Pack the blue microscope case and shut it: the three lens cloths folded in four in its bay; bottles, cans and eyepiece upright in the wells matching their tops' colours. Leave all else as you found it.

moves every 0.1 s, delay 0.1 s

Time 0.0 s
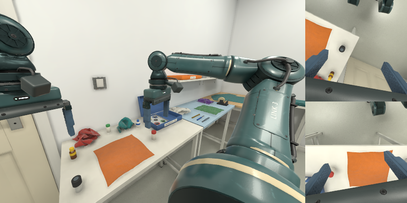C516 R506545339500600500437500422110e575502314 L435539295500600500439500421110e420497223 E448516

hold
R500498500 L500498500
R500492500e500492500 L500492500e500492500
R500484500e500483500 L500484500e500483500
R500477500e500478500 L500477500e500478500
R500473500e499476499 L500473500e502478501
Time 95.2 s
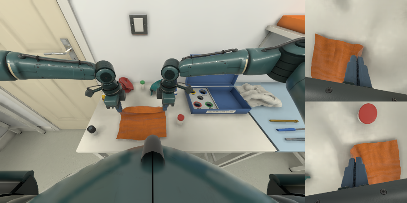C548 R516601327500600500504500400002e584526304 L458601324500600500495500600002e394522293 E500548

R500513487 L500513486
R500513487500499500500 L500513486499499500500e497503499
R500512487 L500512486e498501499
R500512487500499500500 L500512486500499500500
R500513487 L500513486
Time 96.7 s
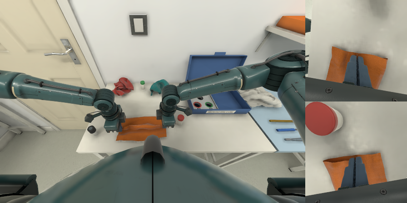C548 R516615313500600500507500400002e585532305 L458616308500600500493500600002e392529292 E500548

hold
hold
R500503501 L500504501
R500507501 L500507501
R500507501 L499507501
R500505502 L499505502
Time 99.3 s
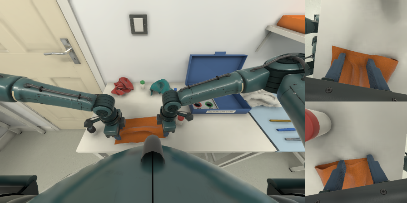C548 R516618309500600501507501400044e585534305 L459618303500600500493500600044e392530292 E500548

R500495499 L500495499
R500488500499500500503e501490499 L500489499e500491499
R502480500 L499481500
R503476500 L497476500
R505475500 L495475500
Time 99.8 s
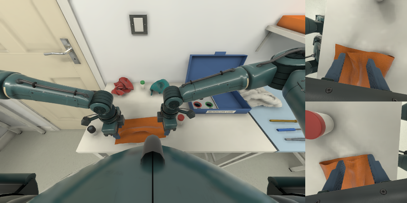C548 R517611308500600500507500400047e587529304 L458611303500600500493500600044e390526290 E500548

R505477501 L494477500
R505483500 L494483500
R504490500 L496490500
R503495500 L497496500
L499499501
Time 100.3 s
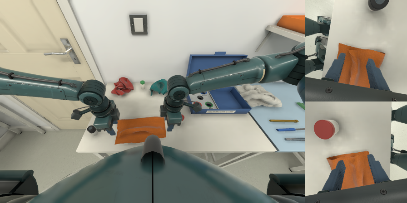C548 R519603308500600500507500400047e590525302 L455603303500600500493500600044e387523286 E500548

hold
hold
R497501501500503500500 L497496501500501500500
R494501501500507500500 L494491503
R490500500500512500500 L490486505500502500500
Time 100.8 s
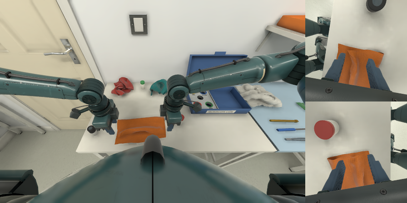C548 R517603308500600500500500400047e589525302 L454601304500600500494500600044e386522285 E500548

R488500500500515499500 L486482506500503500500
R486500501500516499500e486497506 L485480506500503500500
R486500501500516500503 L485480507500502500500
R486500501500516500500 L486481508500502500500
R486501501500516500500 L486482509500502501500e492493488
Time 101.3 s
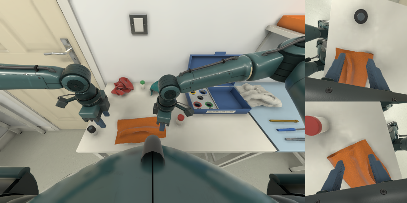C548 R511603309500600500473500404050e582525305 L447591307501600500498500600044e380519277 E500548

R486501501500516500500 L485483512e494494490
R486500501499516500500 L486485514500501500500e496495492
R486500501499517500500 L486486516
R486500500500516500500 L486487516
R487501500500516500500 L486487517
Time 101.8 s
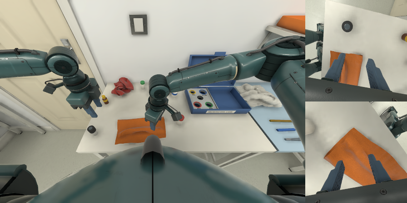C548 R503603309500600500446500416050e575526308 L439583314501600500500500600044e378517273 E500548

R487501501500516500503 L487487517
R486500501500516500500 L488487515
R486500501500516500500 L489489513
R486500501499516500500 L492492510
R486500501499516500500e486500502 L495495507
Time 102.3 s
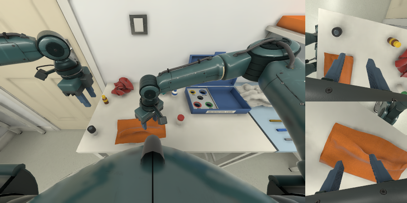C548 R495603310500600500421500439053e568527309 L433577322501600500500500600044e377517272 E500548

R486500501500516500500e486497501 L497497503
R486501500500516500503 Le501499500
R487500500500517500500
R487500501500516500500
R488504501500515500500
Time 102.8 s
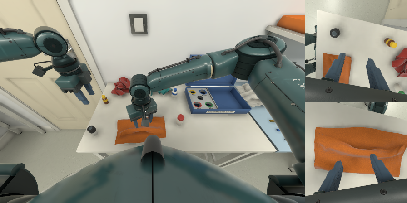C548 R488604310500600500406500465056e560527310 L432576323500600500500500600044e377516272 E500548

R489507501500515500500
R494515500500513500500
R498522500500510500500
R499523499499508500500
R499521500499507500500
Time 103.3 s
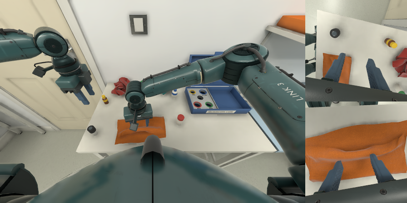C548 R485612310500600500401500484056e556532310 L432576323500600500500500600044e377516272 E500548

R500516500500506500500
R501511500500504500500
R500507500500502500500
R500505500
R500504500
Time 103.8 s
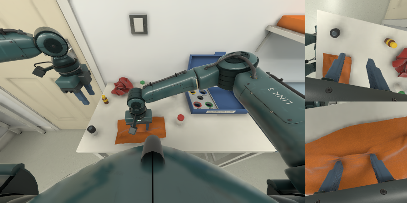C548 R485618310500600500400500490056e555536310 L432576323500600500500500600044e377516272 E500548

R500503500
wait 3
R500502500
R500502500500500500494
hold
hold
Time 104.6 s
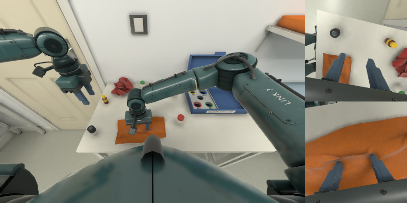C548 R485618311501600500400501490051e555536310 L432576323500600500500500600044e377516272 E500548

hold
R500502499500500501497
hold
hold
hold
